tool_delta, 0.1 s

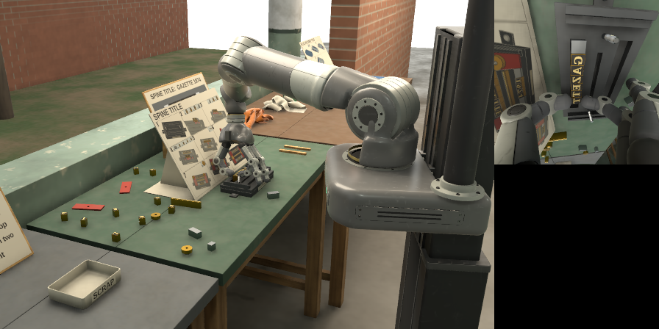R -36 628 1569, 0 96 -27, 90 -12 -41, 15, tips 0 -21 158, 30 96 176, 0 18 160, -30 96 176. Base. Camera 1462, 0 35 94, 100 0 0

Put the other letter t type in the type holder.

R500500498500500500501t500500500i500499500m500500500r500499500
